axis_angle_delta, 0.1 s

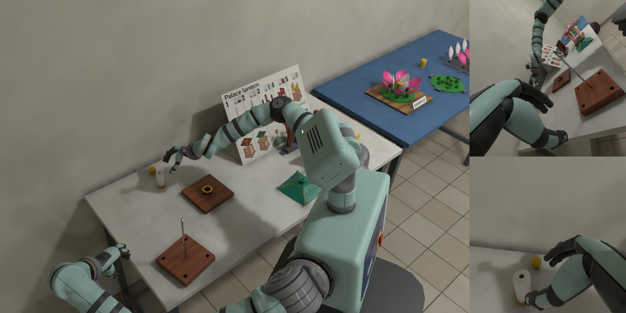R 716 -192 96, 40 51 -76, 78 -62 0, 53, tips 13 7 105, 18 73 106, 4 73 105. L 544 283 179, 2 -34 -94, -6 94 -34, 40, tips 13 -13 104, 18 -65 105, 4 -66 105. Base. Camera -27 749 1167, 34 -68 -66, -89 -46 2

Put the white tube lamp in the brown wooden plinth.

right position: 0.1 0.1 -0.3; gripper: 5.2; thumb: 0.0 0.2 0.0; index: 0.0 -0.2 0.0; middle: 0.0 -0.3 0.0
left gripper: 4.0; thumb: 0.0 0.0 0.0; index: 0.0 0.0 -0.1; middle: 0.0 0.0 0.0
base: 0.0 0.0 0.0
